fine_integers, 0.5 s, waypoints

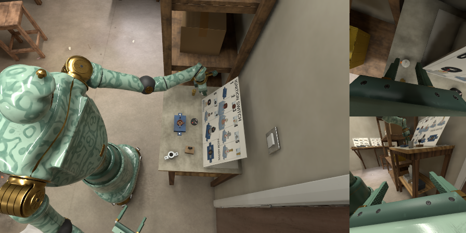R 336 -251 747, 32 94 -7, 94 -30 18, 110. L 607 499 847, 29 7 -95, 22 -98 0, 43. Base. Camera 520 -195 1939, -5 41 -91, 99 17 2
33642,-25087,74702,-14360,-12430,-15270,11000,60653,49852,84653,-30545,-3348,-4709,4303,0,0,0

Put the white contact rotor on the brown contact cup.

33628,-25088,74706,-14358,-12433,-15274,11000,60500,50074,82433,-30585,-3508,-4763,1603,2,-12,0
